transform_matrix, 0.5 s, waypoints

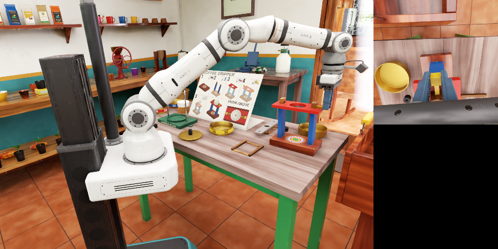R 755 -32 196, 0 -1 -100, -78 -63 0, 17. Base. Camera 127 -784 477, 11 93 -36, 99 -15 -6
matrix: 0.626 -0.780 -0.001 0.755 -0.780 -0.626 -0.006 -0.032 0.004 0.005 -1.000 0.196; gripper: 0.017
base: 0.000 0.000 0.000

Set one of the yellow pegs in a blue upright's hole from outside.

matrix: 0.627 -0.779 -0.002 0.754 -0.779 -0.627 -0.005 -0.031 0.002 0.005 -1.000 0.196; gripper: 0.055
